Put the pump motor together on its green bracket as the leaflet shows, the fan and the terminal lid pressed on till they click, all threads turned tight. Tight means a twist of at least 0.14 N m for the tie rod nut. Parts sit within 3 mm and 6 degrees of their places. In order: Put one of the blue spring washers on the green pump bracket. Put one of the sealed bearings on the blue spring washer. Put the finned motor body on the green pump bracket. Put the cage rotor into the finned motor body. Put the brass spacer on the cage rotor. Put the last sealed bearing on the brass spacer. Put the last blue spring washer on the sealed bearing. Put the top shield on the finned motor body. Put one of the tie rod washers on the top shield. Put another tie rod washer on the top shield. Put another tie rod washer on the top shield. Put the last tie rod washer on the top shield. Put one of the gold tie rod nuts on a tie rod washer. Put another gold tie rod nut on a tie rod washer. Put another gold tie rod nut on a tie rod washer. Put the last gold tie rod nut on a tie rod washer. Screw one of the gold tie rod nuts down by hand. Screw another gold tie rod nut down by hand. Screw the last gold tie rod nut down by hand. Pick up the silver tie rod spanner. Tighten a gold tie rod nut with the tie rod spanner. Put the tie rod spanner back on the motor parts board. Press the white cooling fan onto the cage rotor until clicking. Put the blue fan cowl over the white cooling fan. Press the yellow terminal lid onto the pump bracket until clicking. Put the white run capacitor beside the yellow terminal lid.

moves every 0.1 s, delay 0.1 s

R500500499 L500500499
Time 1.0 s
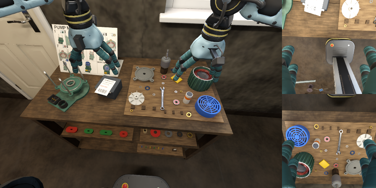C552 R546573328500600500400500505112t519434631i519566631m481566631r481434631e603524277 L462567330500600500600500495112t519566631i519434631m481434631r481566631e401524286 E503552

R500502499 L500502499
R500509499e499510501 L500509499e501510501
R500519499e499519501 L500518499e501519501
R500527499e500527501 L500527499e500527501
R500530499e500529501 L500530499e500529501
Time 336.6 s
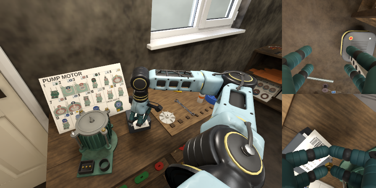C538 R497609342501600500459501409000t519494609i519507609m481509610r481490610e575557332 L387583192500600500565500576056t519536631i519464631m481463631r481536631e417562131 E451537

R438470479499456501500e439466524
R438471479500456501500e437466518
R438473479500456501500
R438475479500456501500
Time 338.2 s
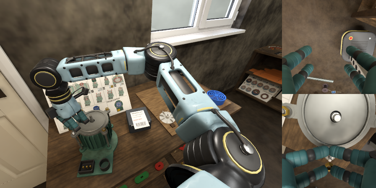C538 R438595323500600500586500448000t519494609i519507609m481509610r481490610e513538338 L388583192500600500565500576056t519536631i519464631m481463631r481536631e418562131 E451537

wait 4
R502499501
hold
hold
R502500500
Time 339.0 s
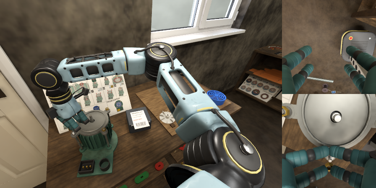C538 R438595323500600500585500448000t519494609i519507609m481509610r481490610e514538338 L387583192500600500565500576056t519536631i519464631m481463631r481536631e418562131 E451537

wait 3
R502502499501500500500
R502505499502500500500
R502507498i500499499
R502508499502500500500
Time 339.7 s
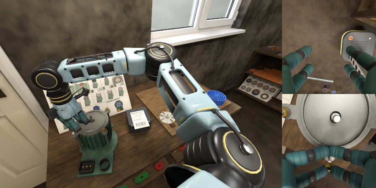C538 R438596323500600501585501448000t519494609i519507609m481509610r481490610e514538339 L387583192500600500565500576056t519536631i519464631m481463631r481536631e418562131 E451537

R501508499
R501508500
R501507500
R502507500
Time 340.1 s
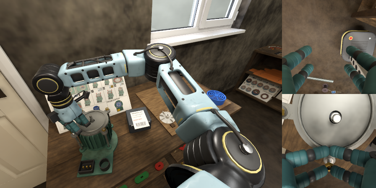C538 R438598323500600502585501448000t519494609i519507609m481509610r481490610e513539339 L387583192500600500565500576056t519536631i519464631m481463631r481536631e418562131 E451537

Ri500498499
hold
hold
R504502497500523500500
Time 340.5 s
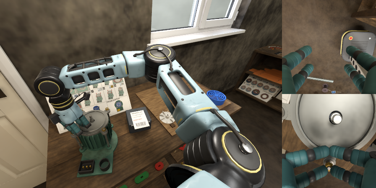C538 R439600323500600503585502448000t519494609i519507609m481509610r481490610e513539339 L387583192500600500565500576056t519536631i519464631m481463631r481536631e418562131 E451537

R507502494500547500500e501495499
R508501491500566500500e500492498
R507501489500574500500e499491497
R504501488500577500500e496491496
